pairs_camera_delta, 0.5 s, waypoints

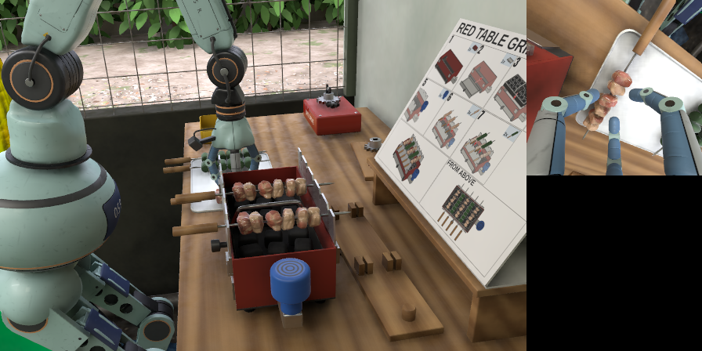R -59 16 1078, 4 91 42, -13 -41 90, 50, tips 0 -33 147, 29 16 147, -28 16 146. Base. Camera 507, -5 -91 -42

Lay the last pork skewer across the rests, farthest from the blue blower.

position x=+1 y=+16 z=+8 rotation rx=+0.0 ry=+0.1 rz=-0.1 grip=-3 thumb thumb_x=+0 thumb_y=+3 thumb_z=+0 index index_x=-2 index_y=-1 index_z=+0 middle middle_x=+2 middle_y=-1 middle_z=+0 | base forward=+0 left=+0 turn_left=+0.0
